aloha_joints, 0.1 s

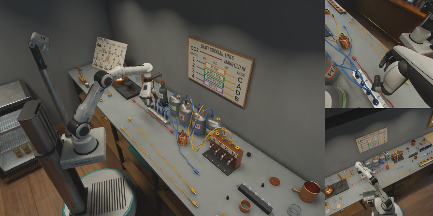R joints -37 41 68 -63 120 133, 606 257 967, 31 -10 -95, -61 -79 -12, 18, tips 24 39 155, 24 95 156, 9 62 105, -14 57 94, -31 55 85. Torso joints 495. Base. Camera 430 -1166 2029, 13 78 -61, 98 -21 -6
[-0.645, 0.722, 1.189, -1.095, 2.090, 2.325, 0.13, 0.024, 0.039, 0.155, 0.024, 0.095, 0.156, 0.009, 0.062, 0.105, -0.014, 0.057, 0.094, -0.031, 0.055, 0.085, 0.495, 0.000, 0.000, 0.000]

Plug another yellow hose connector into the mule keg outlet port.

[-0.639, 0.691, 1.257, -0.927, 2.084, 2.337, 0.13, 0.024, 0.039, 0.155, 0.024, 0.095, 0.156, 0.009, 0.061, 0.105, -0.014, 0.057, 0.094, -0.030, 0.055, 0.085, 0.495, 0.000, 0.000, 0.000]
